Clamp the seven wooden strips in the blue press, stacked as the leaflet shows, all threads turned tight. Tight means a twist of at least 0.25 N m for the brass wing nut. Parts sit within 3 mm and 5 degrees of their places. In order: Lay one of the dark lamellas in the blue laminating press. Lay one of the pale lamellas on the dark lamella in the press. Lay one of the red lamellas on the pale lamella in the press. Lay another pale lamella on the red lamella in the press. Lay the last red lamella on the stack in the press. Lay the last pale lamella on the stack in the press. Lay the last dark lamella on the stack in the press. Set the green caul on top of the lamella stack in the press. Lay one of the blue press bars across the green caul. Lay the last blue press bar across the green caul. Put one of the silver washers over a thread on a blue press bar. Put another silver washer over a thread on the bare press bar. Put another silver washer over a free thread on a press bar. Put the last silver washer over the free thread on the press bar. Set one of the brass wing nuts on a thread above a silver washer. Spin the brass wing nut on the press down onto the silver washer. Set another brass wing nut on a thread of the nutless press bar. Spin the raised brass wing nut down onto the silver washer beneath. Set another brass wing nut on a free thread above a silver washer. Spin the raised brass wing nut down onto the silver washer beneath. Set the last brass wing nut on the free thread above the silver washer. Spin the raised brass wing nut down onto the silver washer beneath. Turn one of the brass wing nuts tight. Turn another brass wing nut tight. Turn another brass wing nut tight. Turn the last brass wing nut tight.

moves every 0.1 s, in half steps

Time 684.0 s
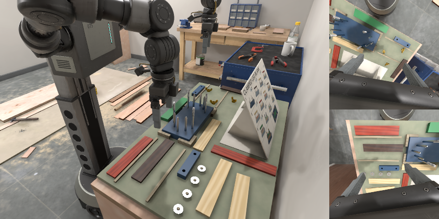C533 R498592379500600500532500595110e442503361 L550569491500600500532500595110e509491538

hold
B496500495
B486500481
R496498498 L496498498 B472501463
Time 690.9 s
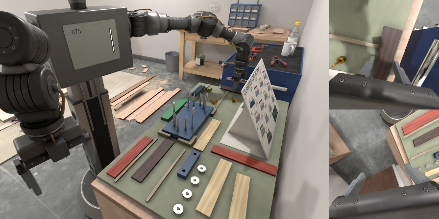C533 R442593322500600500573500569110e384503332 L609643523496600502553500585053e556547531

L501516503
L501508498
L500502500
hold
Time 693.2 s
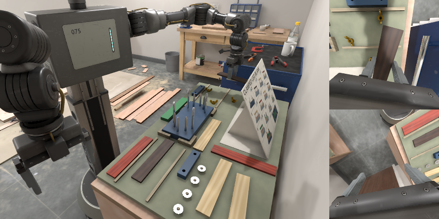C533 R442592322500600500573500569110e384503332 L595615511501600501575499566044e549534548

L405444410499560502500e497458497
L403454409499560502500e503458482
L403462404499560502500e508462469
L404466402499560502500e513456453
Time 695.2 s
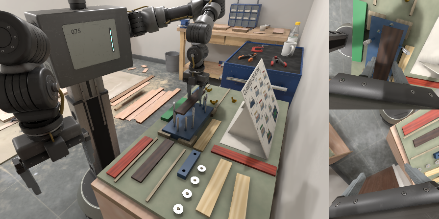C533 R442592322500600500573500569110e384503332 L534616451500600500585500447044e557521500

R502498501
L498504504
L496512505
R500500500 L495520502
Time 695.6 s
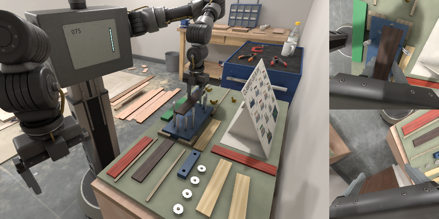C533 R442592322500600500573500569110e384503332 L533617451500600500585500447044e557522500

L497524501
L500538500
L500560500
L500578500
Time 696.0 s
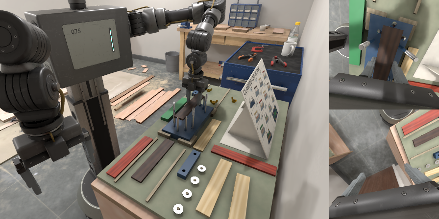C533 R442592322500600500573500569110e384503332 L533625451500600500585500447044e558528499

L500586500e504558484
L500572500e502548486
L498542499e501524492
L497516501
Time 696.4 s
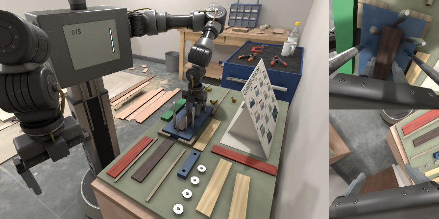C533 R442592322500600500573500569110e384503332 L533638451500600500585500447044e558537496

hold
L499502502499502502500
L500502500
hold
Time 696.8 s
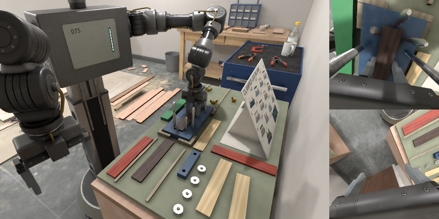C533 R442592322500600500573500569110e384503332 L533639451500600500585500447044e558537496

L500502500500500500511
hold
hold
hold
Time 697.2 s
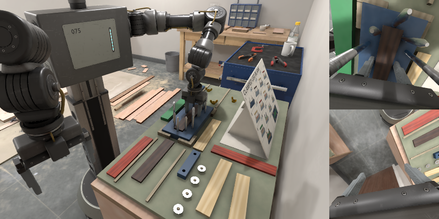C533 R442592322500600500573500569110e384503332 L533639451500600500585500447055e558537496

R500500504500496500460 L498494499
R505504526500476500460 L503472493
R513508553500452500460 L513448479500502500496
R518510578500430500460 L543446453
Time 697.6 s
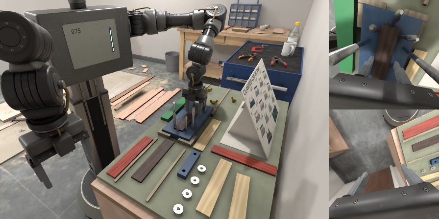C533 R443593327500600500561500579083e385503332 L534634449500600500584500447055e558534496

R522514593500416500469 L572464430500500500500
R524520600500408500500e541490517 L592496417e491494449
R527526604502404501500e551490519 L597522421e488510439
R525534603502406501500e559498520 L572538445
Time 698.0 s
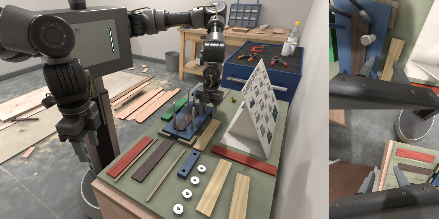C533 R447596344500600499512501599052e393501335 L548631436500600500584500447051e556532487

R522544604502406501500e569510517 L540540471
R519562603500410500500e576528516 L515528491
R518580598501414498500e585544519 L503512499
R514598588503422499500
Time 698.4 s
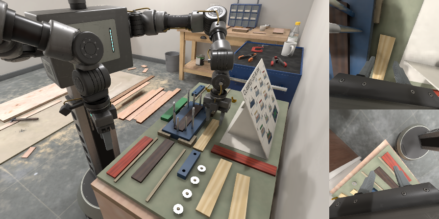C533 R452609367500600500444500583052e409506339 L555637431500600500584500446051e556536483

R512608572502434501500 L500500500
R507610551500454500500 L501500498
R505606535501470498500
R501580518501484498500e530564506
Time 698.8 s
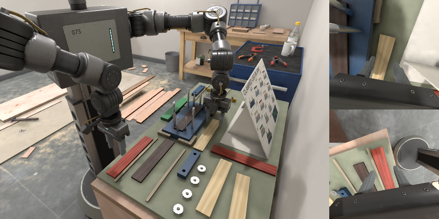C533 R454630378500600500418499557052e423523341 L555638431500600500584500447051e556536483

R501552509
R502522501
hold
hold
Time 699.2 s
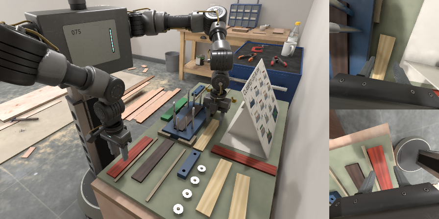C533 R454637379500600500417500555052e425528342 L555638431500600500584500447051e556536483

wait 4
L498498499
hold
hold
L500500500
hold
R503502503497498497500 L497506497
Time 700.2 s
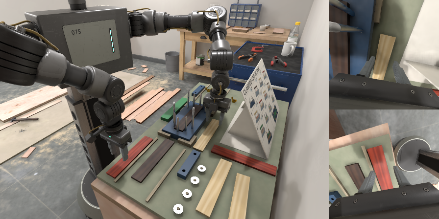C533 R454637379500600500417500555052e425528342 L555637430500600500584500447051e556536483

R511506509492498488500 L489516489500498500500
R518508514488496482500 L483526482
R522510515487496479500 L484532481
R519514512490496483500 L489532485
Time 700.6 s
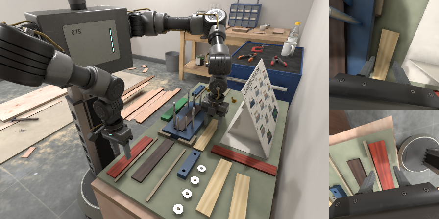C533 R457639381510599494416512553052e428530344 L553642428500600500585500447051e555539479

R513522505493498491500 L496528494
R507528499e500540496 L498522499
R503526497e495544491 L500512500
R501520498e493536491
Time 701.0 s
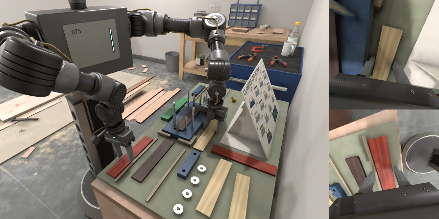C533 R460644382514599491416517552052e429537344 L552646427500600500585500447051e554542477

R501512498e497518497
R501504498e499506497 L500500500
Re500500500
hold
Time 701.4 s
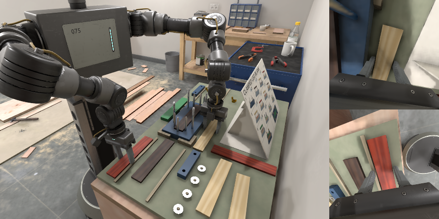C533 R460645381514599491416517552052e429539344 L552647427500600500585500447051e554542477

hold
R500500500500500500460 L500498500500500500460
R500500500500500500460 L500498500500500500460
R500500500500500500460 L500498500500500500460
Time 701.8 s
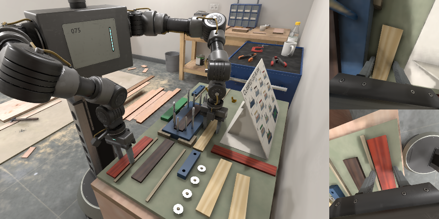C533 R460645381514599491416517552043e429539344 L552647427500600500585500447045e554542477

R500500500500500500460 L500500500500500500460
R503498497501500498467 L500500500500500500490
L503502499500500500490
L505504498502500501490
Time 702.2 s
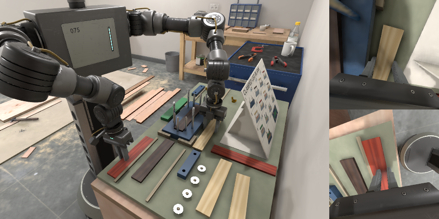C533 R457645383513599492416515552016e428539343 L552646427500600500585500447044e554542477

hold
hold
hold
R517508490497500497500
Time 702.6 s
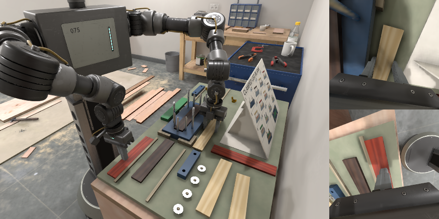C533 R459644382513599492416516552000e428539343 L552646427500600501585500447044e554542477

hold
R506506496 L501500498
L499500497
hold
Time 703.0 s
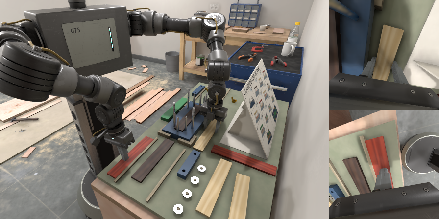C533 R459644382514599491416516551000e429538344 L552646427500600501585500447044e554542476

hold
hold
L502500501
R506506496499502497540
R506506496499502497540
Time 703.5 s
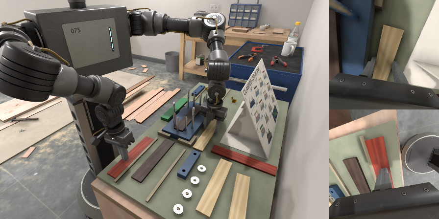C533 R459644382514599491416516552000e429538344 L552646427500600501585500447044e554542477

R506506496498500499540
R500508500500500500540
R495510502500500500534 L501500498
hold
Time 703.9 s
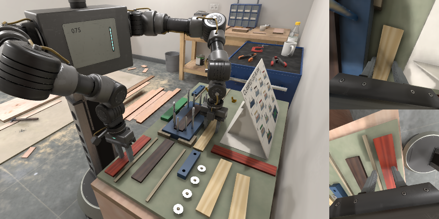C533 R460643381514599491416517552048e429538343 L552647427500600500585500447044e554542477

hold
hold
R496512498
R493492501
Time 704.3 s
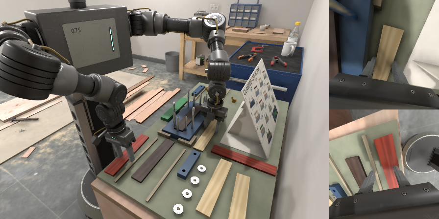C533 R460643382514599491416516552052e429537344 L552647427500600500585500447044e554542477

R487472501499500502500
R478464491509504515500
R469472481517506526500
R474486483517504522500 L499500502
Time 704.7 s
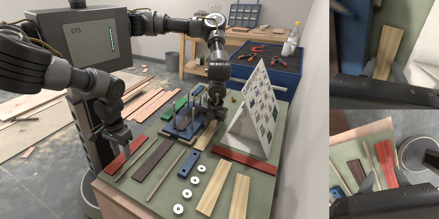C533 R456638380505600497416506554053e425533341 L552647427500600501585501447044e554542476

R489494491
R498498499501500503500
hold
hold
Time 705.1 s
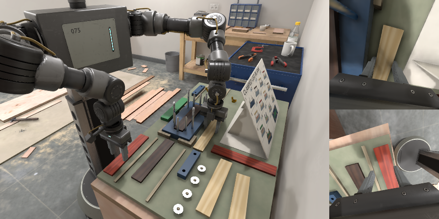C533 R454637379500600500416500555053e424532340 L552647427500600500585500447044e554542477

hold
hold
hold
L500472500
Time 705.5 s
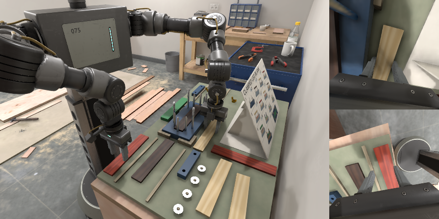C533 R454637379500600500416500555053e424532340 L552647427500600500585500447044e554542477

L499438502
L501404503498502499500
L500386506
L494372510e498412532
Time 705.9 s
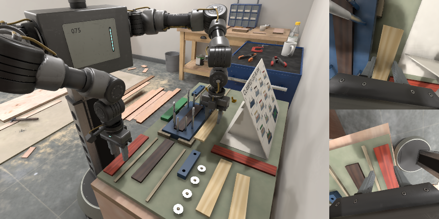C533 R454637379500600500416500555053e424532340 L552630427500600500584499446044e555532481

L483368515
L465380533
L445400551502502501500
L427442574e499456560
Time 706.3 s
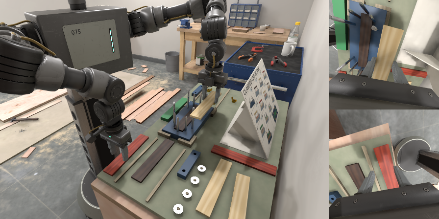C533 R454637379500600500416500555053e424532340 L546607433501600500584499446044e554516490

L420484586e502474559
L436528582e508506549
L461556564501498503500e514534536
L485562537e513544516
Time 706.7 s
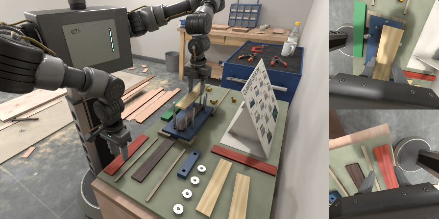C533 R454637379500600500416500555053e424532340 L534609448501600500584499446044e555516500

L497554518e509532506
L498530506e504518500
L497510501
hold
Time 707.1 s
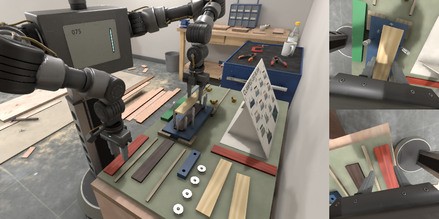C533 R455637379500600500416500555053e424532340 L533616451500600500584500446044e557521500

hold
hold
hold
R497504507500498500500 L499510502500498500500
